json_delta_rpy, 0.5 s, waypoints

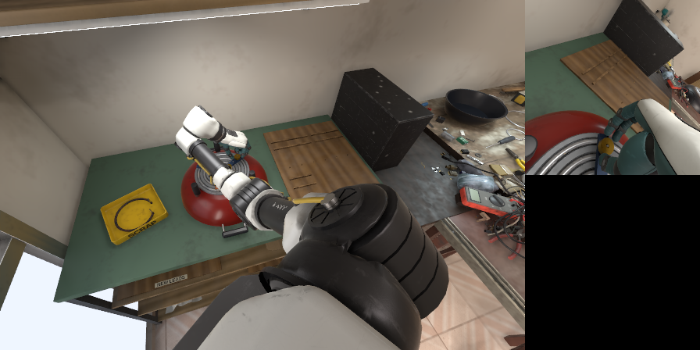R 483 -455 133, 0 1 -100, -45 -89 -1, 24, tips 15 27 124, 24 66 125, 6 66 125, -10 43 56, -22 42 51. Base. Head -51 51. Camera 40 -64 732, 40 -49 -78, -78 -63 0

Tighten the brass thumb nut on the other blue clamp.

{"arm": {"position": {"x": -0.4, "y": 0.4, "z": 3.0}, "rotation": {"roll": 0.2, "pitch": -0.1, "yaw": 63.2}, "grip": 0.28, "thumb": {"thumb_x": 0.1, "thumb_y": -1.6, "thumb_z": 0.0}, "index": {"index_x": 0.0, "index_y": 0.4, "index_z": 0.0}, "middle": {"middle_x": 0.0, "middle_y": 1.6, "middle_z": 0.0}, "ring": {"ring_x": 0.1, "ring_y": -4.0, "ring_z": 7.6}, "little": {"little_x": 1.4, "little_y": -3.5, "little_z": 6.4}}, "base": {"forward": -0.4, "left": 0.6, "turn_left": 0.0}}
